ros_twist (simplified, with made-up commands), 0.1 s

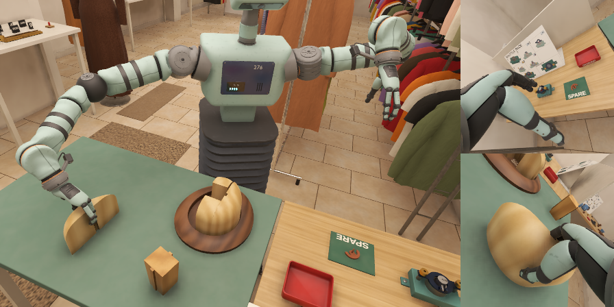R 465 -522 61, 0 0 -100, 57 82 0, 44, tips 13 14 104, 17 71 108, 4 71 105. L 423 296 379, 0 0 -100, -100 0 0, 81, tips 13 10 103, 18 -89 104, 3 -90 105. Base. Camera 1056 -240 721, -78 16 -60, 15 99 8

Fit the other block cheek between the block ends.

right_twist: {linear: {x: 0.000, y: 0.000, z: 0.000}, angular: {x: 0.00, y: 0.00, z: 0.00}}
right_gripper: {position: 0.030}
right_thumb: {thumb_x: 0.000, thumb_y: 0.000, thumb_z: 0.000}
right_index: {index_x: 0.000, index_y: 0.000, index_z: 0.000}
right_middle: {middle_x: 0.000, middle_y: 0.000, middle_z: 0.000}
left_twist: {linear: {x: 0.000, y: 0.000, z: 0.000}, angular: {x: 0.00, y: 0.00, z: 0.00}}
left_gripper: {position: 0.081}
left_thumb: {thumb_x: 0.000, thumb_y: 0.000, thumb_z: 0.000}
left_index: {index_x: 0.000, index_y: 0.000, index_z: 0.000}
left_middle: {middle_x: 0.000, middle_y: 0.000, middle_z: 0.000}
cmd_vel: {linear: {x: 0.000, y: 0.000}, angular: {z: 0.00}}
